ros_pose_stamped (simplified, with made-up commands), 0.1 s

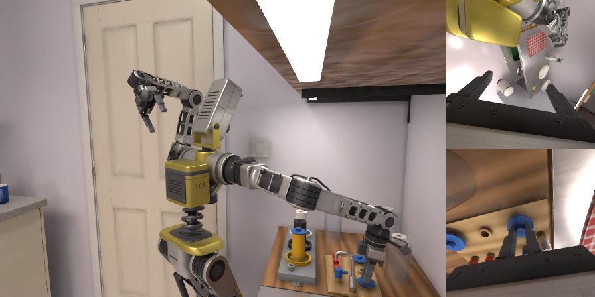R 197 -608 40, -8 15 -99, -88 -48 0, 19. L -171 33 558, 2 -64 -76, -1 -77 64, 110. Base. Camera -757 -964 586, 67 73 -12, 73 -68 -2
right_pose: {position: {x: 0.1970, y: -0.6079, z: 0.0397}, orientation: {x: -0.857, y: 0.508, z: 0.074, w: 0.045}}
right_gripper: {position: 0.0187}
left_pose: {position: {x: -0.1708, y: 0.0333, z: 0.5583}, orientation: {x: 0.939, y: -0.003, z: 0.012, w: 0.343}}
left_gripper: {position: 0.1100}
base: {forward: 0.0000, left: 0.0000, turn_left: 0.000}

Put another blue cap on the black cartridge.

right_pose: {position: {x: 0.1971, y: -0.6080, z: 0.0397}, orientation: {x: -0.857, y: 0.508, z: 0.073, w: 0.045}}
right_gripper: {position: 0.0102}
base: {forward: -0.0001, left: 0.0000, turn_left: 0.000}
